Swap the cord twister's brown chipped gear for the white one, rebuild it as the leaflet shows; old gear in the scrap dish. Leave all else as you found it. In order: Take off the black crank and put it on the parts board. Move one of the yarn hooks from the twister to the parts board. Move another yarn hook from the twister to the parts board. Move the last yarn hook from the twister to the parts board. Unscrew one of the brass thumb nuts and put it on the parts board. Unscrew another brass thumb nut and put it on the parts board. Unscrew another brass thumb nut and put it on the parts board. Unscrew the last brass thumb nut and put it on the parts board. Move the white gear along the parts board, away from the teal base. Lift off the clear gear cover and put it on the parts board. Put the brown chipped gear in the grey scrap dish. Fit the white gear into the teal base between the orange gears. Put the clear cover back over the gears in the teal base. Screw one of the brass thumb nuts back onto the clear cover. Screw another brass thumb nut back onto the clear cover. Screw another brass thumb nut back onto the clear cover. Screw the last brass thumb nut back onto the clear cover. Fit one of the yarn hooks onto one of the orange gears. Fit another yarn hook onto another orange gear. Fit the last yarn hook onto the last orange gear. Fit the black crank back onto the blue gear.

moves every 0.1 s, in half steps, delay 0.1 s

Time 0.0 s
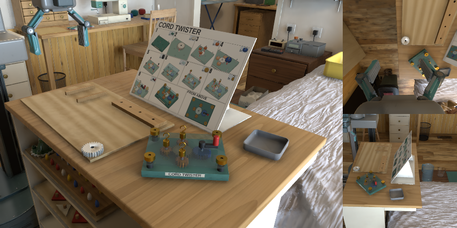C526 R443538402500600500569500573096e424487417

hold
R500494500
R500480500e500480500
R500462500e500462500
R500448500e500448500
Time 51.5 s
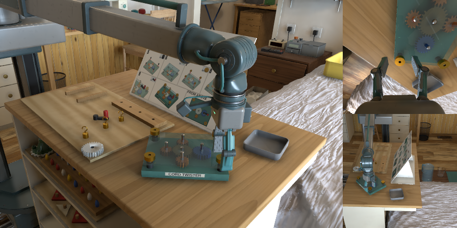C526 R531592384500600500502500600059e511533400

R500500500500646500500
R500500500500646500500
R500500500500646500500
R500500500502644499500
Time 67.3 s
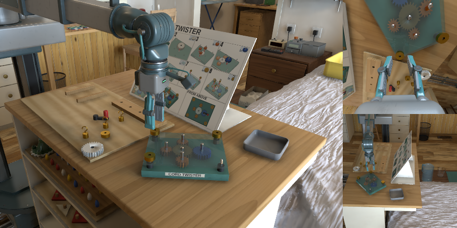C526 R491585415500600500457500410038e472527431

R500534500
R500522500
hold
hold
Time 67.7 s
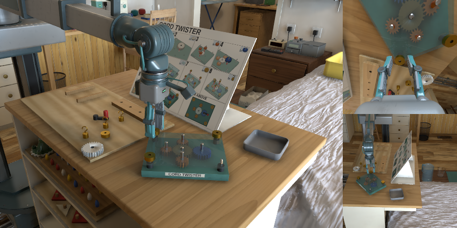C526 R491592415500600500457500410038e472532431

hold
R500500500500500500462
hold
hold
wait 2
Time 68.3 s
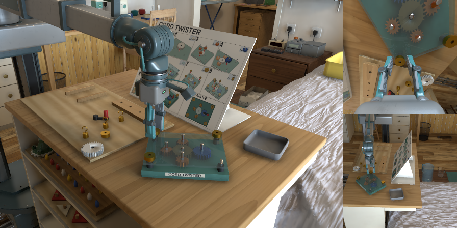C526 R491592415500600500457500410031e472533431

hold
hold
hold
hold
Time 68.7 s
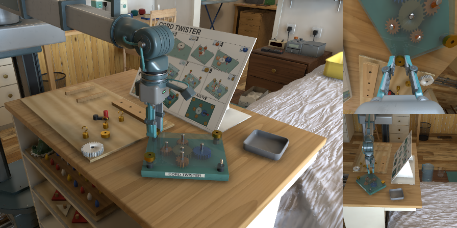C526 R491592415500600500457500410023e472533431

hold
R500500500500450500500
R500500500500400500500
R500500500500364500500
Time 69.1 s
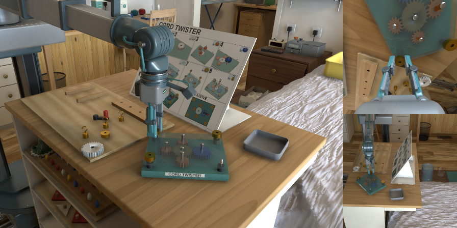C526 R491592415500600500472500404023e472533431

R500500500500356500500
R500500500500356500500
R500500500500356500504
R500500500500354500500
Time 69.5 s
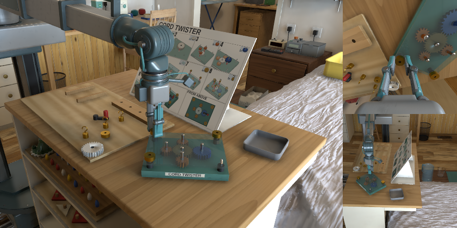C526 R491592415500600500555500417023e472533431

R500500500500354500500
R500500500500354500500
R500500500500354500500
R500500500500354500500
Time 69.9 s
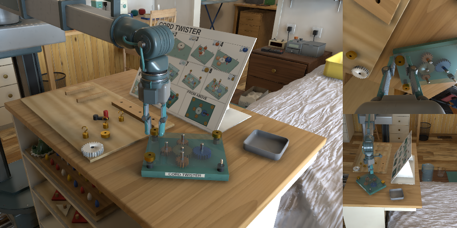C526 R491592415500600500600500491023e472533431

R500500500500354500500
R500500500500354500500
R500500500500354500500
R500500500500354500500
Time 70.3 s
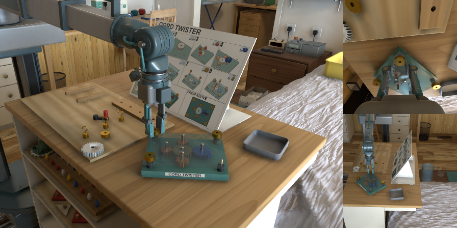C526 R492592415500600500569500573023e472533431

R500500500500354500500
R500500500500354500500
R500500500500354500500
R500500500500354500500
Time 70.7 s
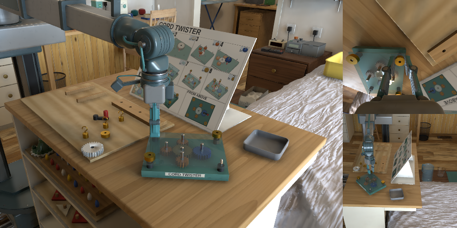C526 R492592415500600500486500599023e472533431

R500500500500354500500
R500500500500354500500
R500500500500354500500
R500500500500354500500
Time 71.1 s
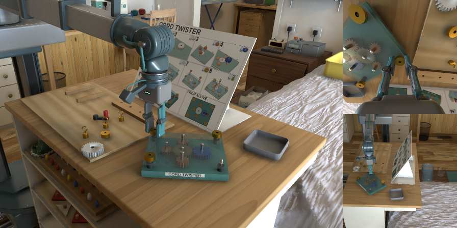C526 R492592415500600500414500551023e472533431

R500500500500372500537
R500500500500454500500
R500500500500548500500
R500500500500614500500
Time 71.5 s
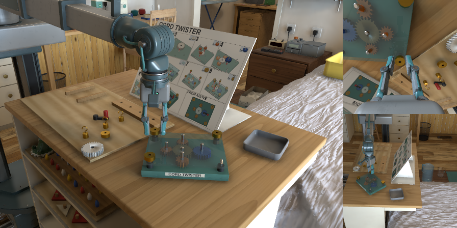C526 R491592415500600500400500497034e472533431

R500500500500640500500
R500500500500644500500
R500500500500646500500
R500500500500646500500
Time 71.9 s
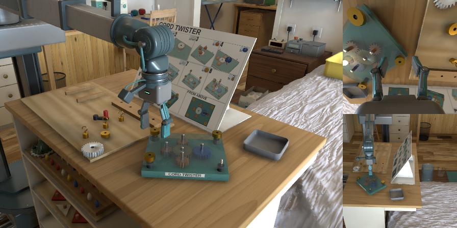C526 R491592415500600500431500572060e472533431

R500500500500646500500
R500500500500646500500
R500500500500646500500
R500500500500646500500
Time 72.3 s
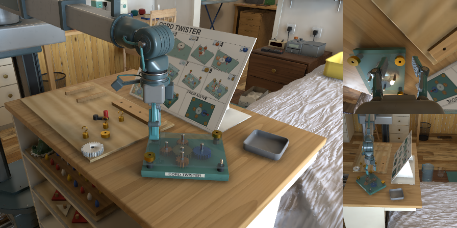C526 R491592415500600500513500599060e472533431

R500500500500644500500
R500500500500644500500
R500500500500646500500
R500500500500646500500
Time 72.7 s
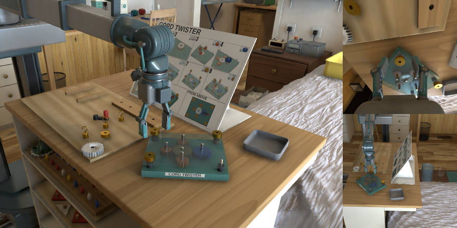C526 R491592415500600500586500552060e472533431

R500500500500646500500
R500500500500646500500
R500500500500646500500
R500500500500644500500
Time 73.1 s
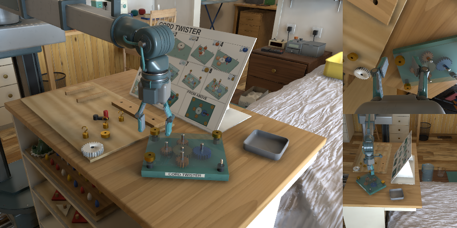C526 R491592415500600500594500465060e472533431

R500500500500644500500
R500500500500646500500
R500500500500646500460
R500500500500646500460
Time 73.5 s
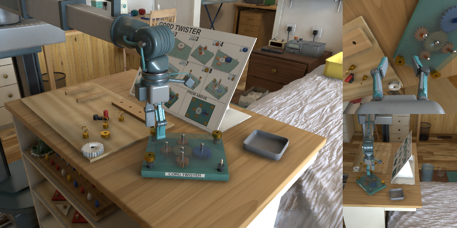C526 R491592415500600500531500405060e472533431

R500500500500638500460
R500500500500596500460
R500500500500548500460
R500500500500514500470
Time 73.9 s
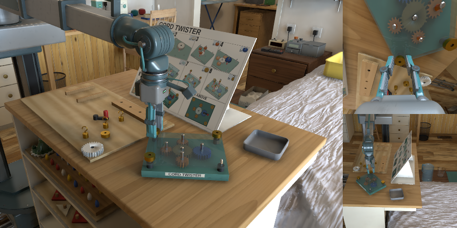C526 R491592415500600500460500408025e472533431

hold
hold
hold
hold
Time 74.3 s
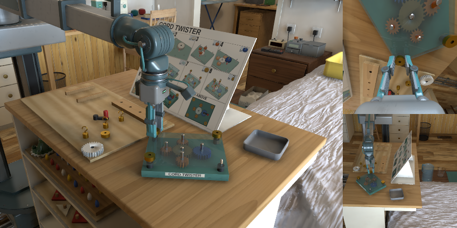C526 R491592415500600500457500410025e472533431

R500500500500450500500
R500500500500400500500
R500500500500366500500
R500500500500358500500
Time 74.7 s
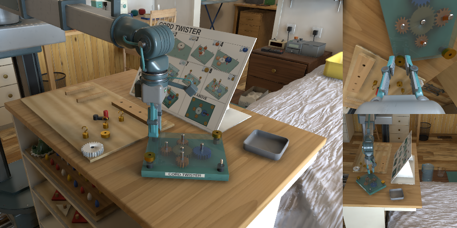C526 R492592415500600500482500402024e472533431

R500500500500356500500
R500500500500354500504
R500500500500354500500
R500500500500354500500
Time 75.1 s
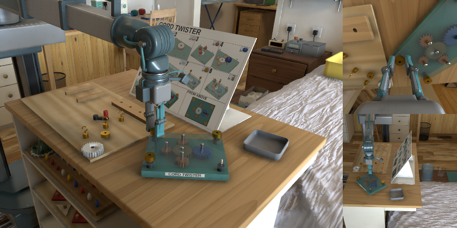C526 R492592415500600500573500431024e472533431

R500500500500354500500
R500500500500354500500
R500500500500354500500
R500500500500354500500
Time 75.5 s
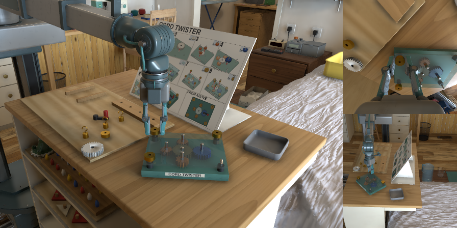C526 R492592415500600500599500514025e472533431

R500500500500354500500
R500500500500354500500
R500500500500354500500
R500500500500354500500
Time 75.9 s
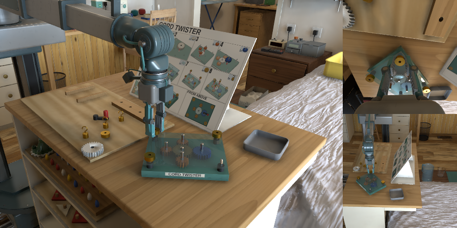C526 R491592415500600500551500586025e472533431

R500500500500354500500
R500500500500354500500
R500500500500354500500
R500500500500354500500
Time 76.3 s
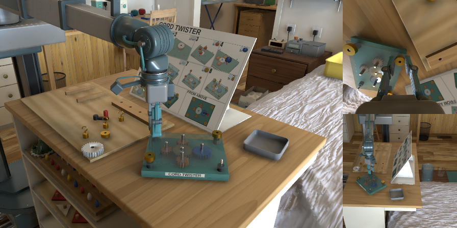C526 R491592415500600500475500597025e472533431

R500500500500354500500
R500500500500354500500
R500500500500356500500
R500500500500372500535
